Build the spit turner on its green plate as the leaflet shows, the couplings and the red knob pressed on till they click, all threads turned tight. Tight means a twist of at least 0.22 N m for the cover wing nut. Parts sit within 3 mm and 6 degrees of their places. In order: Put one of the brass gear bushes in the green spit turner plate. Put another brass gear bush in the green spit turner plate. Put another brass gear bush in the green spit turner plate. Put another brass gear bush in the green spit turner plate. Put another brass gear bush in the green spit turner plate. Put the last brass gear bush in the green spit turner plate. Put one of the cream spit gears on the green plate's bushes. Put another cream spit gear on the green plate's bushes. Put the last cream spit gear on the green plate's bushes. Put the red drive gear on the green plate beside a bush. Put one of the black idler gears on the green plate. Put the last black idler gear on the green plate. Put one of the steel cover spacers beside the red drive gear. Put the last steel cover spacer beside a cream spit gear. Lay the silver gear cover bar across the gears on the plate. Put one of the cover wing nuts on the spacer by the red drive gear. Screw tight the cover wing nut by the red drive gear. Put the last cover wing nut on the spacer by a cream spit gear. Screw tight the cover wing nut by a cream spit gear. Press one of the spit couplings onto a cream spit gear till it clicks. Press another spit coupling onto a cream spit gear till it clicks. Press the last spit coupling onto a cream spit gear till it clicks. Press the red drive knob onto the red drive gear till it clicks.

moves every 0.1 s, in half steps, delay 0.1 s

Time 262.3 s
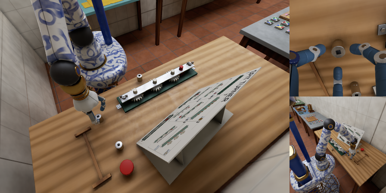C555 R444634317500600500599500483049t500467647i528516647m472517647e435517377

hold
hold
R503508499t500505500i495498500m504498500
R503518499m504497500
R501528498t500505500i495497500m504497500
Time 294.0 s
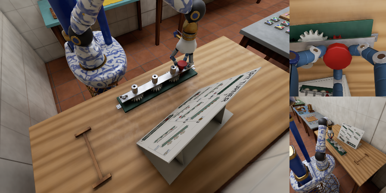C555 R546626383500600500600500494043t500470645i525514646m474515646e474530395

R500526500
R500530500
hold
R500528500
hold
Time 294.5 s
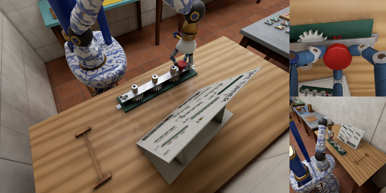C555 R546627383500600500600500494043t500470645i525514645m474515645e475530395

hold
R500514500t500512496i483490493m516490493
R500502500t500500501i499500500m501500500
R500502500t500499500i501500500m499500500
R498502499t500499500i501501500m499501500
Rt500499499i501501500m499501500
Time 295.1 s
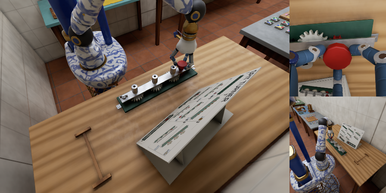C555 R546627383499600500600501494048t500467645i527515646m472516646e474530395

R500500500t500498500i501501500m499501500
R500486500t500492500i508505500m493504500
R500470500t500492501i508505500m493504501
R498452499t500495501
R497438501i502501501
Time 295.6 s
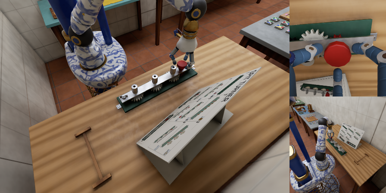C555 R546624383499600500600501494061t500461645i533519646m467519646e473529396

R487422502
R475414504
R452432507
R436456511
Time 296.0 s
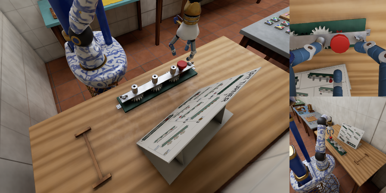C555 R543608383500600500600500494065t500460646i535520647m465520647e466524397

R433478512t500499500
R441494510
R459500507
R475500504
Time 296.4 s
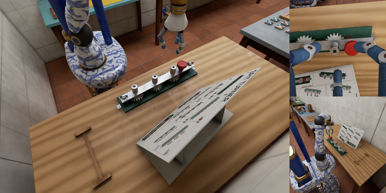C555 R530602386500600500600500494065t500459646i535520647m465520647e453517400

R487500502
hold
hold
hold
hold
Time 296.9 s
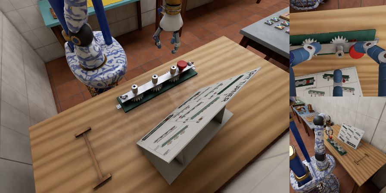C555 R526602386499600501600501494065t500459646i535520647m465520647e451516400

R500500500498500499500
hold
hold
hold
hold
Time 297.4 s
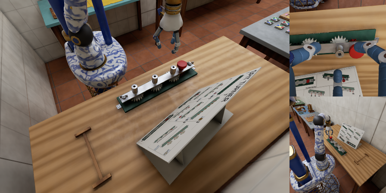C555 R527602386500600500600500494065t500459646i535520647m465520647e450516400

hold
hold
hold
hold
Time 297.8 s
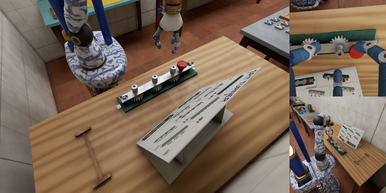C555 R527602386500600500600500494065t500459646i535520647m465520647e450516400

hold
hold
hold
hold
hold
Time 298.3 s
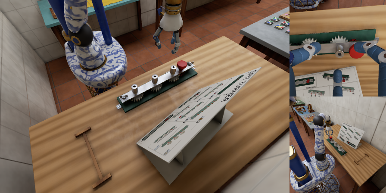C555 R527602386500600500600500494065t500459646i535520647m465520647e450516400

done
